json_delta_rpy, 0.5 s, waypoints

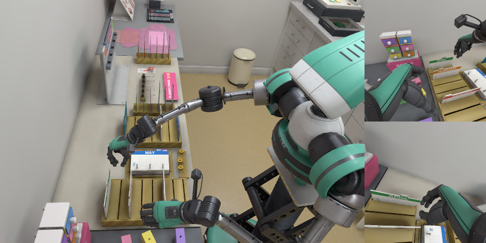R 686 -120 132, 3 10 -99, 91 -41 -1, 13, tips 15 33 124, 23 61 126, 6 61 125, -10 40 66, -22 39 60. L 547 114 171, 1 -56 -83, -100 0 -1, 96, tips 15 12 123, 21 -106 124, 4 -106 125, -13 -107 122, -28 -104 102. Base. Camera 640 632 1001, -18 -73 -65, -98 16 9

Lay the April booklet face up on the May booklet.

{"right": {"position": {"x": 48.0, "y": 64.8, "z": -10.3}, "rotation": {"roll": -7.9, "pitch": -5.2, "yaw": 17.6}, "thumb": {"thumb_x": 0.0, "thumb_y": -0.2, "thumb_z": 0.0}, "index": {"index_x": -0.1, "index_y": -0.8, "index_z": 0.0}, "middle": {"middle_x": 0.0, "middle_y": -0.6, "middle_z": 0.0}, "ring": {"ring_x": -0.1, "ring_y": 0.1, "ring_z": -0.2}, "little": {"little_x": 0.2, "little_y": 0.4, "little_z": -0.2}}, "left": {"position": {"x": -0.3, "y": 0.0, "z": -0.3}}, "base": {"forward": -0.1, "left": 0.2, "turn_left": 0.0}}
